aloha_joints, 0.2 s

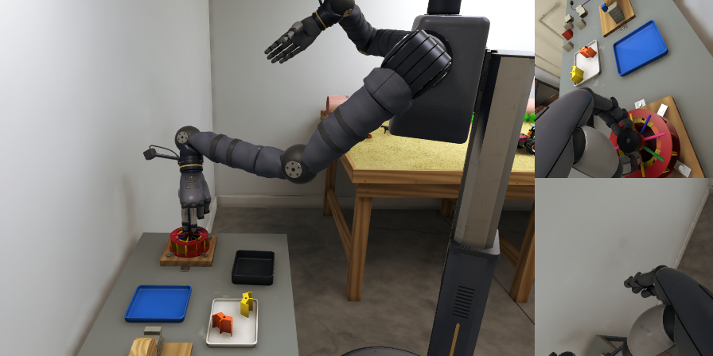R joints 87 46 -61 132 -122 89 -26, 501 -79 1359, 43 77 -47, 68 -62 -38, 96, tips 15 -12 123, 21 106 124, 4 106 125, -13 107 122, -28 104 102. L joints 40 1 0 57 -24 -114 122, 569 307 936, 8 -9 -99, 62 -77 12, 29, tips 15 -24 124, 24 -70 125, 6 -67 124, -10 -43 56, -22 -42 51. Torso joints 867. Camera -30 1127 1468, 39 -84 -37, -91 -42 2
[0.693, 0.022, -0.007, 0.995, -0.426, -1.988, 2.122, 0.31, 0.015, -0.024, 0.124, 0.024, -0.070, 0.125, 0.006, -0.067, 0.124, -0.010, -0.043, 0.056, -0.022, -0.042, 0.051, 1.510, 0.809, -1.058, 2.312, -2.125, 1.553, -0.462, 1.00, 0.015, -0.012, 0.123, 0.021, 0.106, 0.124, 0.004, 0.106, 0.125, -0.013, 0.107, 0.122, -0.028, 0.104, 0.102, 0.867]

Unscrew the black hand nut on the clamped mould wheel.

[0.692, 0.023, -0.006, 0.998, -0.426, -1.989, 2.122, 0.41, 0.015, -0.019, 0.124, 0.024, -0.074, 0.125, 0.006, -0.073, 0.124, -0.010, -0.042, 0.060, -0.021, -0.041, 0.055, 1.511, 0.809, -1.058, 2.313, -2.125, 1.553, -0.462, 1.00, 0.015, -0.012, 0.123, 0.021, 0.106, 0.124, 0.004, 0.106, 0.125, -0.013, 0.107, 0.122, -0.028, 0.104, 0.102, 0.867]
